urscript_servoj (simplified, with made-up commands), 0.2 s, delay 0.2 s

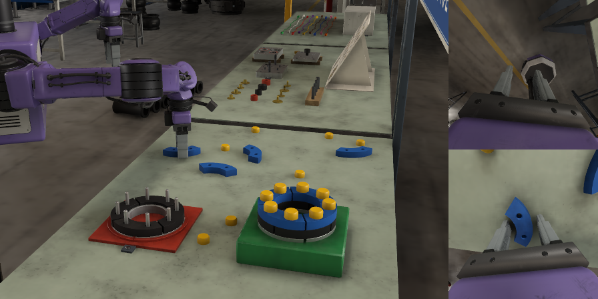R joints 94 25 75 95 66 91 50, 489 -47 16, 0 0 -100, -14 -99 0, 56. L joints 146 101 57 124 33 151 -20, 350 421 182, 0 0 -100, 26 -97 0, 44. Torso joints 721. Base. Camera 198 -1514 595, 25 90 -36, 96 -27 0
right: servoj([1.6464, 0.4352, 1.3126, 1.6590, 1.1457, 1.5923, 0.8781])
right: rq_move(104)
left: servoj([2.5478, 1.7601, 1.0006, 2.1711, 0.5701, 2.6366, -0.3541])
left: rq_move(137)
set_torso([0.721])
set_base([0.000, 0.000, 0.0000])

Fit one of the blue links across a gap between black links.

right: servoj([1.6449, 0.4339, 1.3120, 1.6572, 1.1450, 1.5911, 0.8787])
right: rq_move(213)
set_base([0.000, 0.000, 0.0001])
